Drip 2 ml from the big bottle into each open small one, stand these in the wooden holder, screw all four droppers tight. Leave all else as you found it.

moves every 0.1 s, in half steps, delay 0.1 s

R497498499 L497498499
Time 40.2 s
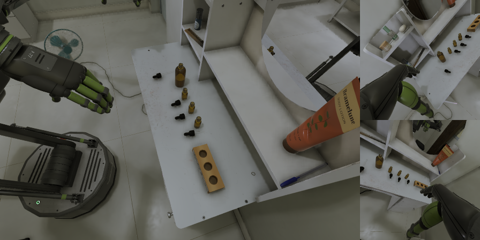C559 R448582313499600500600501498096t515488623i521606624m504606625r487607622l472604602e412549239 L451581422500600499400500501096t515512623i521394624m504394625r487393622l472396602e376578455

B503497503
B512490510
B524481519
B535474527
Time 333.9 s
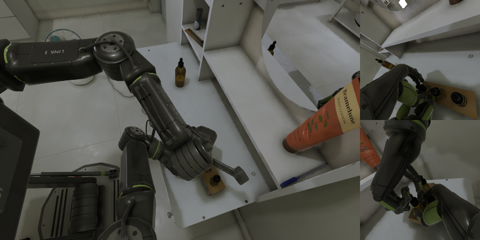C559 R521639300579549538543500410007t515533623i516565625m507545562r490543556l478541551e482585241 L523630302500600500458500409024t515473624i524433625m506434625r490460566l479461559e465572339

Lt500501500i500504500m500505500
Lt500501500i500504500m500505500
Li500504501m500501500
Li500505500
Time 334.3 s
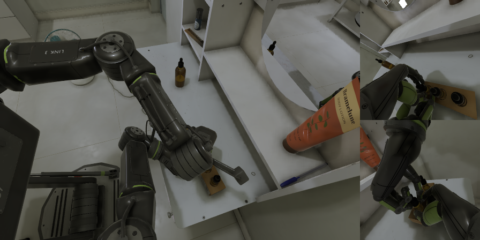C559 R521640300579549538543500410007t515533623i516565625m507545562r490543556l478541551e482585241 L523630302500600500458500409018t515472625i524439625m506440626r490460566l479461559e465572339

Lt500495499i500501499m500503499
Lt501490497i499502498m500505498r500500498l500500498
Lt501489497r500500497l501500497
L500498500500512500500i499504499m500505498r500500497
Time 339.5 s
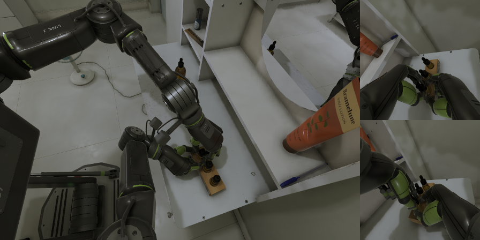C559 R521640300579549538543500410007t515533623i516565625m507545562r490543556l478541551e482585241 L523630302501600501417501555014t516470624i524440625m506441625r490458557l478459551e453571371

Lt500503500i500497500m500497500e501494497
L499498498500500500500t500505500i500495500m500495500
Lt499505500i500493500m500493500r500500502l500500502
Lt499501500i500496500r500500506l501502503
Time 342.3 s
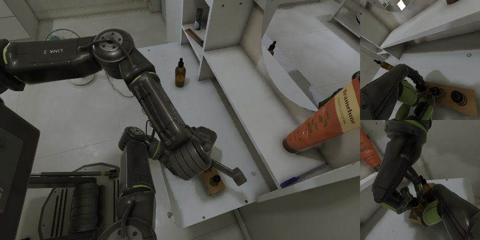C559 R521640300579549538543500410007t515533623i516565625m507545562r490543556l478541551e482585241 L523631302500600500445500417015t515471624i524441626m507441625r490460562l479461556e464569344

L498498501500600500500r500500497l500500498
L500498500500600500500t500489497l500500498e469494584
L500498500500600500500t500488497i499507498r500499497l500499498
L500498500499576498500t499487497
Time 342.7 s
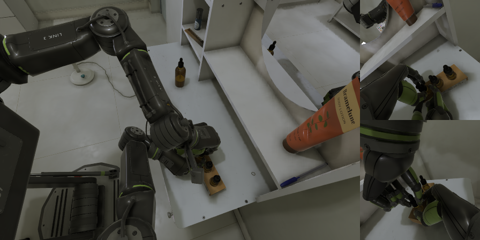C559 R521639300579549538543500410007t515533623i516565625m507545562r490543556l478541551e482585241 L523630302500600501403500477014t517471625i524440626m506442625r491460559l479460553e458568362

L498498501497534499500l500499499
Lt496488496i498509497r499499499l500499499
Lt495488496
L499498498500500500500
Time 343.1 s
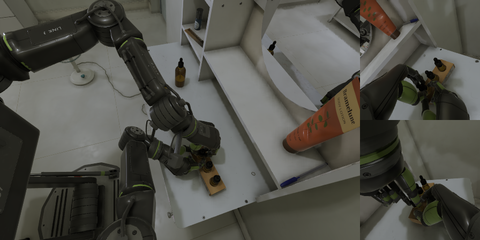C559 R521640300579549537543500410007t515533623i516565625m507545562r490543556l478541551e482585241 L523630302501600500400501501013t519470624i524440626m506442624r490459557l478459552e456569366

Lt495490497i499508497r500499499
Lt498496499i500503499m500501500
Lt500501500i500499500m500499500r500501500
Lt500503500i500497500m500497500r500501501
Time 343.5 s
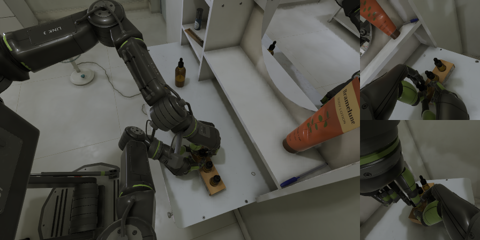C559 R521640300579549537543500410007t515533623i516565625m507545562r490543556l478541551e482585241 L523630302501600500400501501014t519470624i524439626m506442625r490458556l478459551e456569366

Lt500504500i499495500m500495500
Lt498505500i499492500m500491501r500500502l500501503
Lt497502500i500495500r500501506
Lt497500500l501503504
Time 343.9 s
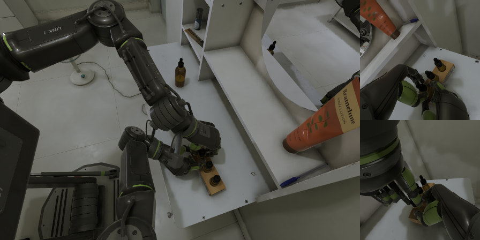C559 R521639300579549538543500410007t515533623i516565625m507545562r490543556l478541551e482585241 L523630302501600500400501501027t518475625i524432626m506435625r490459558l478459553e456569366

L500498500500498500500i500501499m501499500r500500503l501501504
L499500498500466500500t499499500r500500502l500500504e514496472
L501502496500426500500r500500502
L501500496500404500500r500500502l500500502e532496421
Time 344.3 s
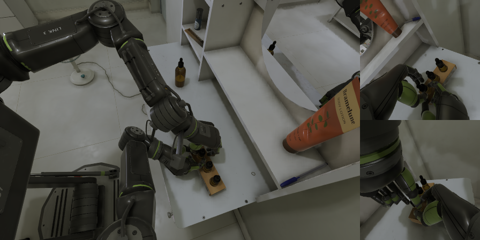C559 R521640300579549537543500410007t515533623i516565625m507545562r490543556l478541551e482585241 L523631302501600500401500483027t515475625i524432625m506432625r490460563l478461558e459568360

L499500496502398499500r500500502
L497498499502398499500
L497498497500400500500t500496500i500502500m500504500
L497496497502432499500t500494500i500504500m500505500
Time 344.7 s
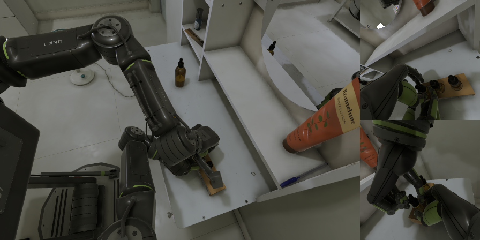C559 R521640300579549538543500410007t515533623i516565625m507545562r490543556l478541551e482585241 L523631302501600499440500420026t515474625i524433625m507433625r490460566l478461559e465571341

L495498497503474501500m500505500
Lt500495500i500504500m500505500
Lt500501500i500504501m500501500
Li500504500
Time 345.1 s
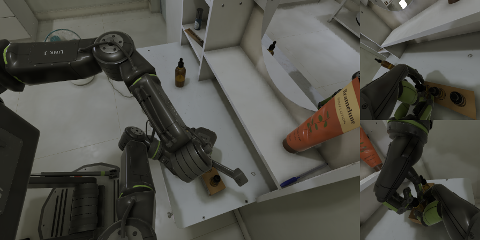C559 R521639300579549538543500410007t515533623i516565625m507545562r490543556l478541551e482585241 L523631302500600500458500409017t516470625i524437625m507438626r490460566l478461559e465572338

Li500506500
Lt500495499i500502499m500502499
Lt501484496i499506498m499507498r500500498l501500499
Lt501479494i498508497m499509497r500500497l501500497
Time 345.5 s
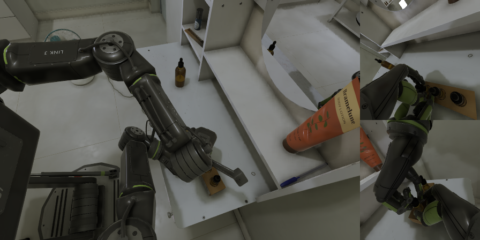C559 R521640300579549538543500410007t515533623i516565625m507545562r490543556l478541551e482585241 L523631302500600500458500409017t516471625i524440626m507438625r490460566l478461559e465572338

Lt501478493i498510497m499510496r500500497
L500498500500510500500t501478492i498511496m500510495r500500497l501500497e498490507
L501500502500526500500r500500497
L499500503500534500500r500500497l500500498
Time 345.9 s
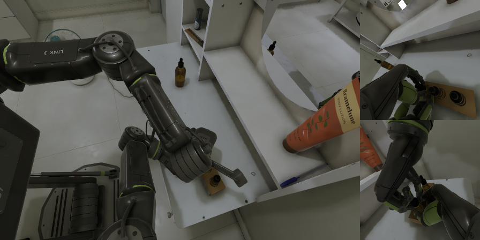C559 R521640300579549538543500410007t515533623i516565625m507545562r490543556l478541551e482585241 L523631301500600500453500412013t517468624i524441625m506439625r490460562l479461556e465570340

L498498501500534500500t500476490i498512495m499511495r500500497l500500498
L500498500500534500500t499473489i497514495m499512495l500500498
L500500500500534500500t498470487i497516494m499513494r500499498l500499498
L501500502500534500500m500513494
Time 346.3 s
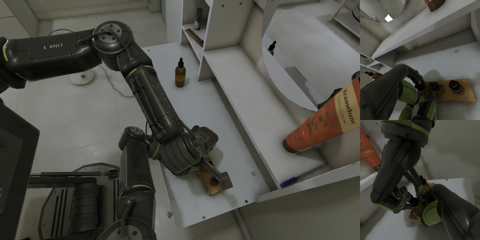C559 R521640300579549538543500410007t515533623i516565625m507545562r490543556l478541551e482585241 L523631302500600500432500427012t520467624i524441625m505440625r490460558l479461553e463570347

L499500503500534500500l500499499
L500500500500534500500t496471487r499499499l500499499e489492531
L500500500500532500500
L500500500500522500500
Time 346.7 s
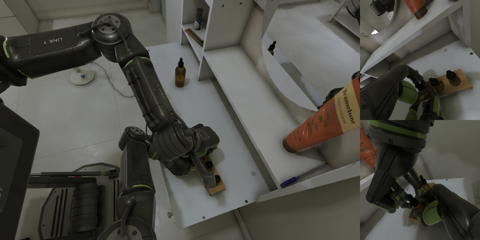C559 R521640300579549538543500410007t515533623i516565625m507545562r490543556l478541551e482585241 L523631302500600501415501447011t521467624i525441626m505441624r490459557l478459552e461568353

Lt493472487i496516493r500499499l500499499
hold
hold
Lt491472488m501511495r500499500
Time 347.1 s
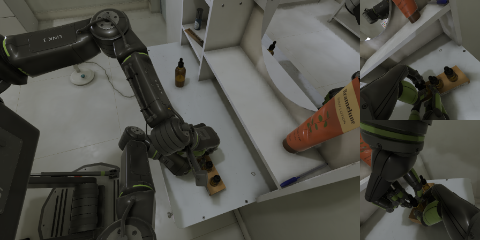C559 R521640300579549537543500410007t515533623i516565624m507545562r490543556l478541551e482585241 L523631302500600501412501452011t521467624i524440626m505442624r490458556l478458551e461568354

L500500500497506499500
L500500500498522501500
L499500498500532500500t490472488
L499500498500522500500
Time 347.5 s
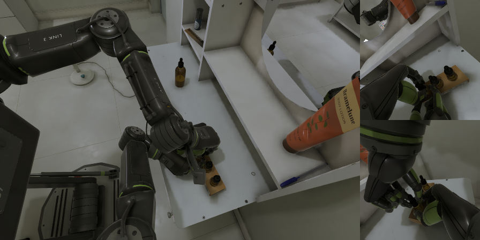C559 R521640300579549537543500410007t516533623i516565624m507545562r490543556l478541551e482585241 L523631302500600500409500458011t521468624i523440625m506442625r490457556l478458551e460568356

Lt489471487m500510495
hold
Lt488471487
hold
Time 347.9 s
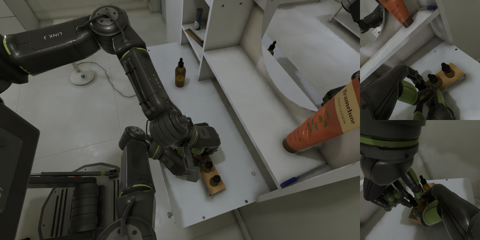C559 R521640300579549537543500410007t516533623i516565624m507545562r490543556l478541551e482585241 L523631302500600500406500467011t521467624i523440625m505442625r490457556l478458551e460568358

Lt494485495i499508497m500505497
Lt501500500i500501500m500501500
Lt500502500i500498500m500498500
Lt499504500i500496500m500495500
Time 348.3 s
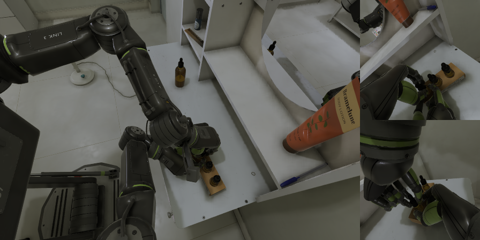C559 R521640300579549537543500410007t516533623i516565624m507545562r490543556l478541551e482585241 L523631302500600500406500467013t523469624i524439626m505442624r490457556l478458551e460569358

Lt496506500i500493500m500491501r500501502l500501501
Lt494505500i500494500m501492501r500501504l501503503
Lt495502500i500497500l500501504
Lm501499500r500501506l500501503
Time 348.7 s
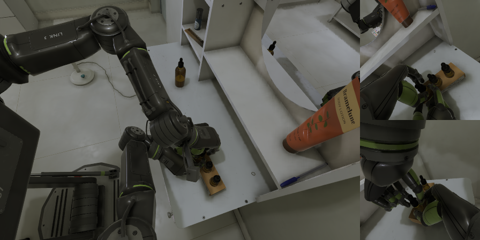C559 R521640300579549538543500410007t516533623i516565624m507545562r490543556l478541551e482585241 L523632302500600500406500467027t518475624i524432626m506433625r490458559l478460553e460569358

L497496499500476500500t498499500r500501505l500499504
L498492501500434500500r500501505l501501504e519496445
L497492499500404500500r500500502l501501504e526500415
L499494496502396499500r500500501
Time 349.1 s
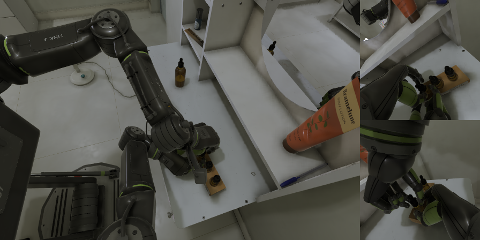C559 R521640300579549537543500410007t516533623i516565624m507545562r490543556l478541551e482585241 L523631302500600500416500446026t515474624i524432626m506432625r490460565l478460557e461568353

L496498495502418499500
L495498497502460499500
L496498501500490500500
L498498501
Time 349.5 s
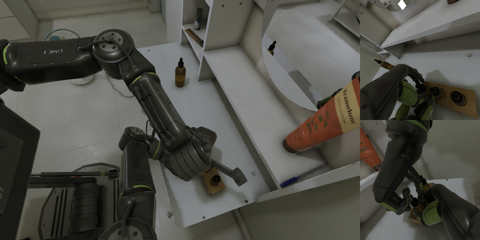C559 R521640300579549538543500410007t516533623i516565624m507545562r490543556l478541551e482585241 L523631302500600500458500409026t515474624i524432626m506432625r490460566l479461560e465571338

hold
hold
hold
hold
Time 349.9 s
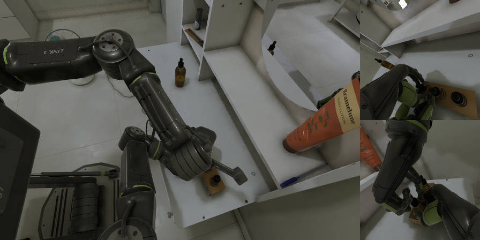C559 R521640300579549538543500410007t516533623i516565624m507545562r490543556l478541551e482585241 L523631302500600500458500409026t515474624i524432626m506432625r490460566l479461560e465571338

hold
hold
hold
hold
